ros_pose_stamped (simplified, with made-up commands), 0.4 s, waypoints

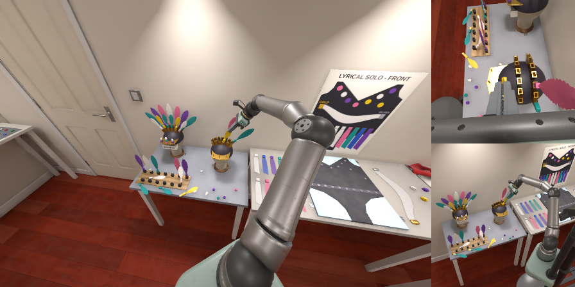R 587 -280 397, 35 48 -80, 81 -59 0, 1. Base. Head -27 40. Camera 8 111 875, 68 -35 -64, -45 -89 0
pose: {position: {x: 0.5867, y: -0.2798, z: 0.3973}, orientation: {x: -0.847, y: -0.429, z: -0.280, w: 0.141}}
gripper: {position: 0.0014}
base: {forward: 0.0000, left: 0.0000, turn_left: 0.000}
head: {pan: -0.472, tilt: 0.697}

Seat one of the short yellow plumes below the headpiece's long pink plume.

pose: {position: {x: 0.5926, y: -0.3365, z: 0.3982}, orientation: {x: -0.845, y: -0.428, z: -0.286, w: 0.146}}
gripper: {position: 0.0000}
base: {forward: 0.0000, left: 0.0001, turn_left: 0.000}
